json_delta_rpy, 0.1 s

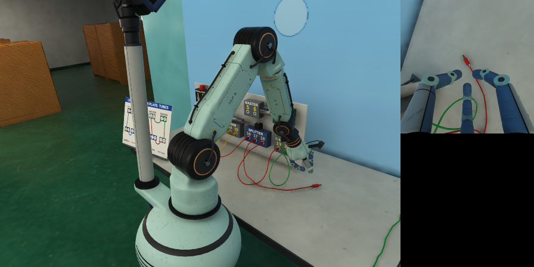R 518 -90 117, 43 -23 -87, -89 5 -45, 24, tips 0 -20 146, 17 10 147, -17 10 147. Base. Camera -413 -542 738, 57 71 -41, 76 -65 -7

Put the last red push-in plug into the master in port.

{"arm": {"position": {"x": 1.4, "y": 4.4, "z": -6.8}, "rotation": {"roll": -1.2, "pitch": -1.8, "yaw": -2.9}}}
